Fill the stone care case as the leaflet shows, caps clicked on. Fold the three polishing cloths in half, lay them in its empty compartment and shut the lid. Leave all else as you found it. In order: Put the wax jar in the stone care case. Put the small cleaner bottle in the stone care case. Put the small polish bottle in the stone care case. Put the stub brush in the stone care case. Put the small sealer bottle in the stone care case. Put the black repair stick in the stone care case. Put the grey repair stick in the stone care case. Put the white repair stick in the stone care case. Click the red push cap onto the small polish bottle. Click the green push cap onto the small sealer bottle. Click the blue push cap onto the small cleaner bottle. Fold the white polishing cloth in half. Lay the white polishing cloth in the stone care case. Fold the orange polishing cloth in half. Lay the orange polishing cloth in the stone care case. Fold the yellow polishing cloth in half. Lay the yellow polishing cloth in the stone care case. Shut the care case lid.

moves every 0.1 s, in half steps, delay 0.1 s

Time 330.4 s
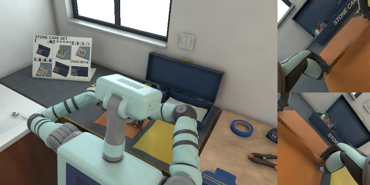C535 R506711471506600508557490582017t513525604i517554605m503554605e549642411 L465711500506600508443510419000t514464601i517452603m503450603e384689447

L500500498t500499501i500502500m500500501
Lt499502501i500501500
Lt499503501
Lt499503501i500500501m500500501
Lt499503501i500499501m500499501
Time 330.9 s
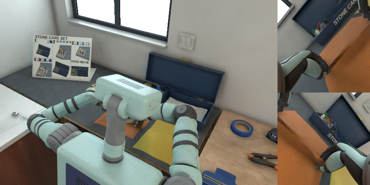C535 R506711471506600508557490582017t513525605i517554605m503554605e549642411 L465712500506600508443510419002t514467602i518453604m503451604e384689447

Li500498501
L500500498t499503501
Rt499499499
Lt499504501
hold
Li500499500
Lt499504502
L502490498t499508502i500495501m500495501
Rt500500501 L500478498t499516502i500488501m500488501
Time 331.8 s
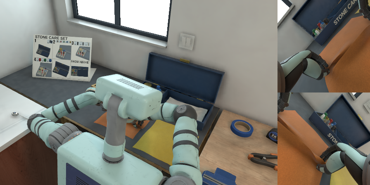C535 R506711471506600508557490582018t512524604i517554605m503554605e549642411 L465711500506600508443510419008t513470604i518450605m503450605e384689447

L499476496t500519501i500483501m500484501
Rt501500501 L497482494t500516500i500485500m500485500
L497488494
Rt501500500 L499494494
L499498496
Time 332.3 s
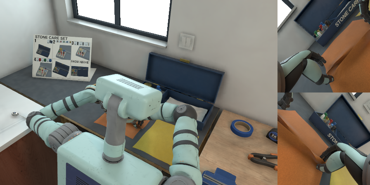C535 R506711471506600508557490582017t512525605i517554605m503554605e549642411 L464708500506600508443510419045t513489604i518432606m503431606e383686448

L499498496
L499500496
L499502496
L500506498
L500510498
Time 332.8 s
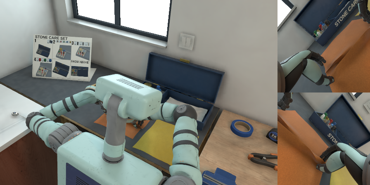C535 R506711471506600508557490582017t512524605i517554605m503554605e549642411 L464709499506600508443510419046t513490604i518431606m503431606e383687447

L500508498
Rt501500500 L502506498
L501502496
hold
hold
